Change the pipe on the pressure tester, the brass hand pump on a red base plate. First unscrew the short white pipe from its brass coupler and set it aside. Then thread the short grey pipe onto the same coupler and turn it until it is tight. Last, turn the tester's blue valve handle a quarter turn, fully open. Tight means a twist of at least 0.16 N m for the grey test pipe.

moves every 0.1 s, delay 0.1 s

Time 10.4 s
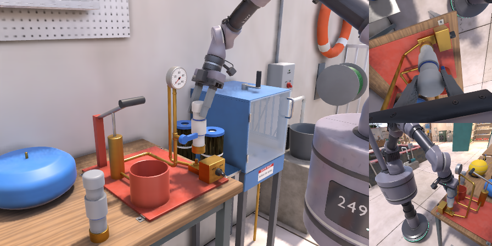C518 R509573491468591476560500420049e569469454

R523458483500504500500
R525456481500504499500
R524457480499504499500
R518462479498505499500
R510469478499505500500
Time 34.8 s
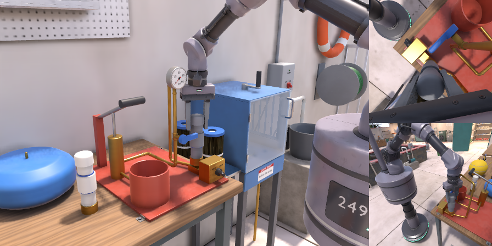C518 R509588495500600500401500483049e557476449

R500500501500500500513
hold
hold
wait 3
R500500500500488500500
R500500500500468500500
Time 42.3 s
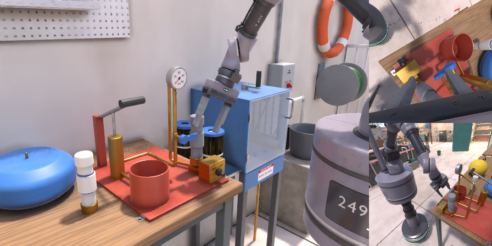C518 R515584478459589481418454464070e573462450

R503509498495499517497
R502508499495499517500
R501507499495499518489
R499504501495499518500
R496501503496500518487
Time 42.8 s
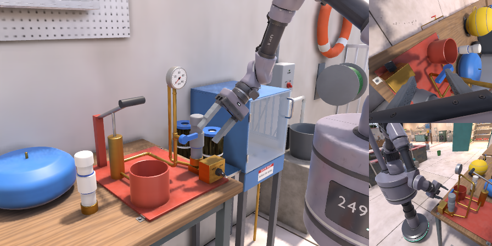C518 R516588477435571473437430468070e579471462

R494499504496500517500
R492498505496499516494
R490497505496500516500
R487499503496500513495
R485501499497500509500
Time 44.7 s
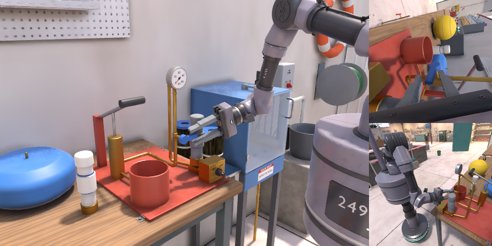C518 R503589477412533466474406477041e576494473

hold
R500494500502500498494
R499488500504500495500
R498486498506500493500
R497484498507500493500
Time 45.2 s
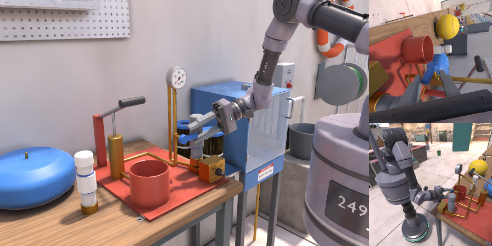C518 R503588477413537467471408474043e576489471

R495483495507500493500
R493485494507500493500
R492488493506499493500
R491489492506499493500
R490490491507500494500
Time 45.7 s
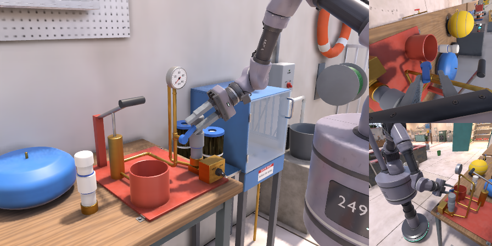C518 R502580476421556474456419461038e575474461

R489490490507500494500
R487491488506499494500
R486493487505499494500
R485495487505500494506
R484497486504500495500
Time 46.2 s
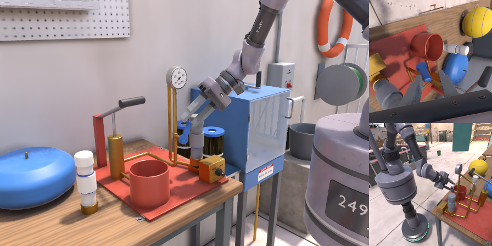C518 R499577474430569483446433450038e572463450

R485500487503500496500
R488502489502500497500
R490502491
hold
hold
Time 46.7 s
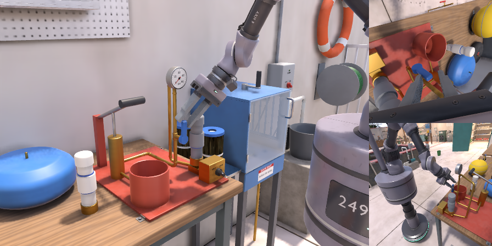C518 R496575471437577490439443445037e570458443

R493503494
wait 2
R496501495498499501511
R499498497498499501524
R507491500499500499500
R516482501500500495535
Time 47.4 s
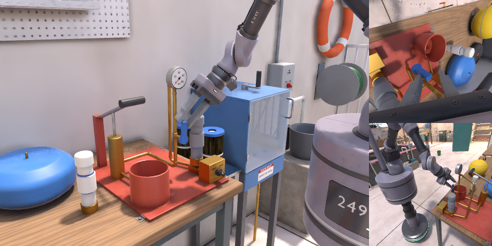C518 R496575470437577489439443445051e570458443

R524478498501500490500
R527478492502500486506
R528480484502500484500
R528482481502500484500
R522488486502500487500
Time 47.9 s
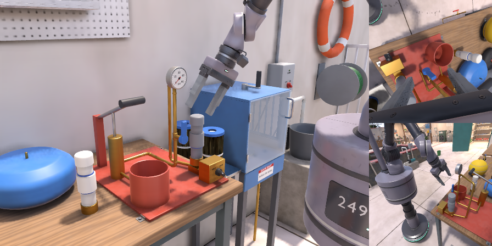C518 R510563466455589492428459444081e579447432

R514493492501499491500
R507497496500499495500
hold
R501500499500500499500
hold
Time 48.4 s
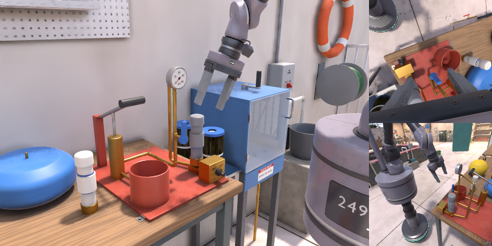C518 R516560462465594493425468443081e582443425

hold
hold
hold
hold
hold
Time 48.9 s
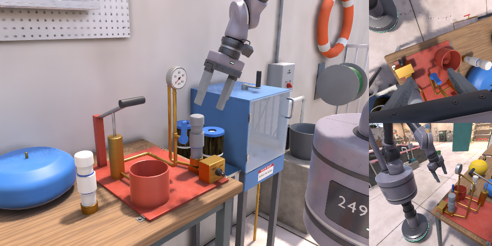C518 R516560462466594493424468443081e582443425

hold
hold
hold
hold
hold
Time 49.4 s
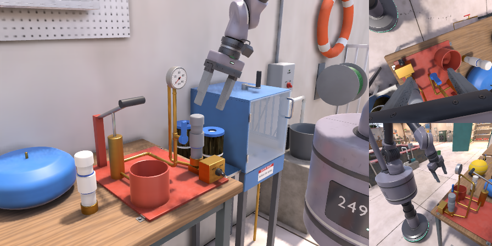C518 R516560462466594493424468443081e582443425

done
